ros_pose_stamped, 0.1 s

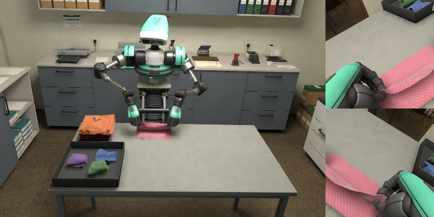R 566 -108 72, -12 23 -97, 98 16 -8, 0, tips 14 45 121, 19 57 126, 4 54 124, -13 50 122, -28 53 109. L 568 101 71, -11 -24 -96, -99 14 8, 0, tips 16 -46 122, 22 -59 126, 4 -54 124, -13 -51 122, -27 -53 110. Base. Camera 2249 -37 1012, -90 5 -44, 4 100 3
right_pose: {position: {x: 0.5664, y: -0.1076, z: 0.0717}, orientation: {x: -0.646, y: -0.752, z: -0.050, w: 0.121}}
right_gripper: {position: 0.0000}
right_thumb: {thumb_x: 0.0143, thumb_y: 0.0455, thumb_z: 0.1214}
right_index: {index_x: 0.0189, index_y: 0.0569, index_z: 0.1256}
right_middle: {middle_x: 0.0040, middle_y: 0.0539, middle_z: 0.1244}
right_ring: {ring_x: -0.0127, ring_y: 0.0499, ring_z: 0.1219}
right_little: {little_x: -0.0279, little_y: 0.0525, little_z: 0.1094}
left_pose: {position: {x: 0.5681, y: 0.1010, z: 0.0706}, orientation: {x: 0.655, y: -0.743, z: 0.053, w: 0.124}}
left_gripper: {position: 0.0000}
left_thumb: {thumb_x: 0.0160, thumb_y: -0.0463, thumb_z: 0.1218}
left_index: {index_x: 0.0217, index_y: -0.0589, index_z: 0.1257}
left_middle: {middle_x: 0.0045, middle_y: -0.0542, middle_z: 0.1244}
left_ring: {ring_x: -0.0127, ring_y: -0.0513, ring_z: 0.1217}
left_little: {little_x: -0.0271, little_y: -0.0534, little_z: 0.1096}
base: {forward: 0.0000, left: 0.0000, turn_left: 0.000}

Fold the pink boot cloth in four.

right_pose: {position: {x: 0.5831, y: -0.1080, z: 0.0623}, orientation: {x: -0.648, y: -0.745, z: -0.015, w: 0.158}}
right_thumb: {thumb_x: 0.0190, thumb_y: 0.0676, thumb_z: 0.1098}
right_index: {index_x: 0.0195, index_y: 0.0390, index_z: 0.1182}
right_middle: {middle_x: 0.0045, middle_y: 0.0478, middle_z: 0.1211}
right_ring: {ring_x: -0.0127, ring_y: 0.0498, ring_z: 0.1220}
right_little: {little_x: -0.0278, little_y: 0.0529, little_z: 0.1094}
left_pose: {position: {x: 0.5846, y: 0.1008, z: 0.0617}, orientation: {x: 0.657, y: -0.736, z: 0.022, w: 0.162}}
left_gripper: {position: 0.0001}
left_thumb: {thumb_x: 0.0185, thumb_y: -0.0680, thumb_z: 0.1106}
left_index: {index_x: 0.0200, index_y: -0.0406, index_z: 0.1184}
left_middle: {middle_x: 0.0047, middle_y: -0.0483, middle_z: 0.1220}
left_little: {little_x: -0.0270, little_y: -0.0534, little_z: 0.1096}
